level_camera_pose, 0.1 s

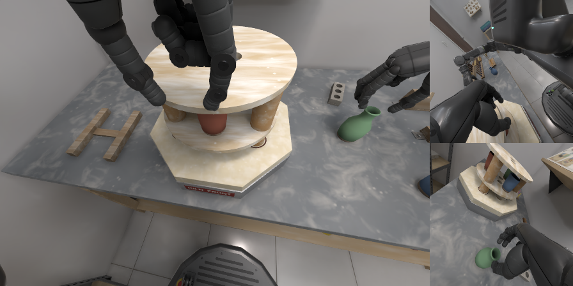R 335 247 252, 0 100 1, -90 0 43, 38, tips 15 20 124, 24 73 126, 6 74 125, -10 41 66, -21 39 60. L -34 84 109, -1 100 -5, -98 0 18, 21, tips 15 -21 124, 15 -72 126, 7 -44 74, -10 -40 66, -22 -39 59. Base. Camera 361, -6 83 56, 100 7 0
R584562313500600501410500543038t500500500i500500500m500500500r500500500l500500500 L492521277499600495402500518021t500500500i500500500m500500500r500500500l500500500 B500500500

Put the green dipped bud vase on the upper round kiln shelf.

R584566313500600501410500543031t500504500i500494500m500495500r500499500
